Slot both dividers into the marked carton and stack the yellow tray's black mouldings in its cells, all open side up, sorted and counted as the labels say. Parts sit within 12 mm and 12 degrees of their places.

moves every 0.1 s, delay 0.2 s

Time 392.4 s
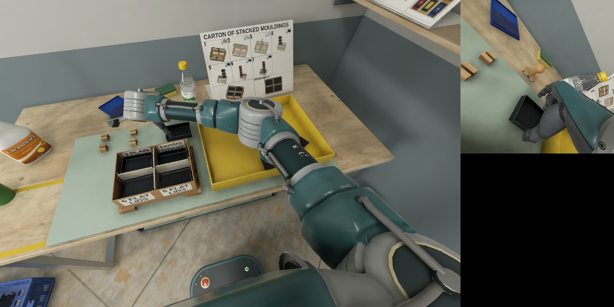C556 R442627371523597506477500597055t515499625i515594626m506543574r490540566l478539560e517576323

R504488500504529508500t500503500i500501500
R506496500504534509500t500508500i501492500m500500499r500500499l500500499e484502494
R508498500504536509500t500499500i500499500m499500500r500500501l501500500e484496495
R510499501503536509500t500502499m500500501e484487498
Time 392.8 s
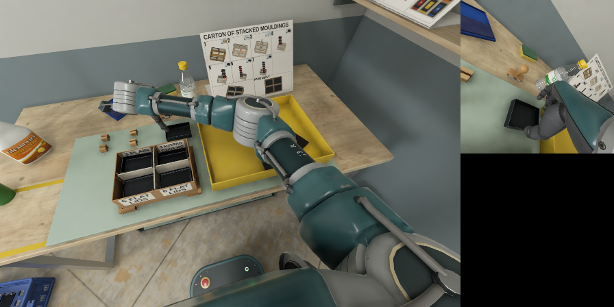C556 R444621371515599504513494599043t515507625i515587626m506543574r490540566l478539560e513575322

R511499501502536508500t500501499i500498499m500500501r500500501e484483498
R510499501500536508500t500516498i501484498m500500498r500500498l500500498e482480497
R509499501499533507500t500501500i500500499m500500499r500500499l499500500e482483496
R506499501499522505500i500504500l500500501
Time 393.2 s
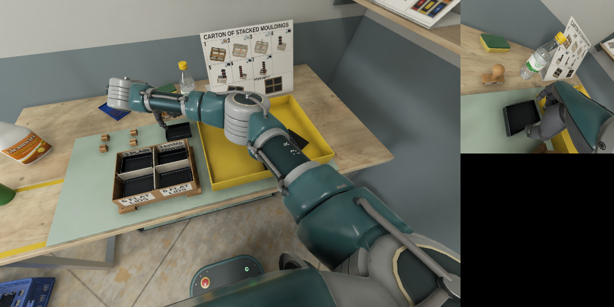C556 R447621372504600501560497580034t515512624i515579625m506543574r490540566l479539559e507569322

R503499499m500500501r500500501l500500501
R500499498500501500500
R500499498
hold
